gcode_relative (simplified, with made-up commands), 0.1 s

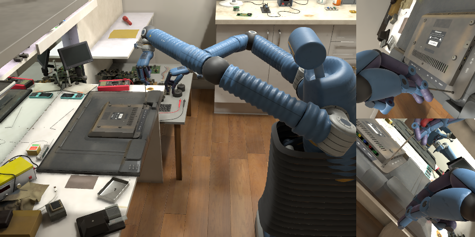R 772 -269 86, 34 5 -94, 93 13 35, 2, tips 16 29 144, 15 57 142, 6 35 83, -9 31 70. L 880 -182 176, -16 3 -99, -33 -94 3, 0, tips 17 -53 142, 24 -36 139, 5 -46 143, -9 -36 58. Camera 533 1428 952, 10 -85 -52, -99 -10 -3

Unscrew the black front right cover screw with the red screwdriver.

G4 P0
